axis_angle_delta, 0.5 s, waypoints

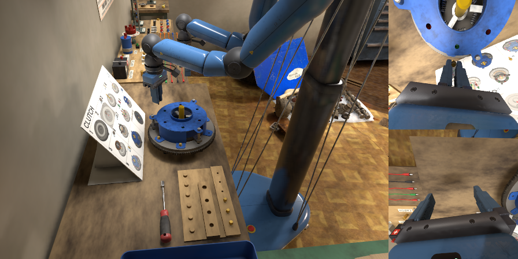R 395 -344 165, 0 0 -100, -20 98 0, 94. L 528 -58 176, 0 0 -100, 59 81 -1, 12. Base. Camera 476 855 742, -9 -78 -63, -99 10 1

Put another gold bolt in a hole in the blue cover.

right position: 0.0 0.0 0.0
left position: 0.5 -0.7 -6.3; rotation: -0.67 -0.68 0.29 0.5; gripper: 0.0
base: 0.0 0.0 0.0
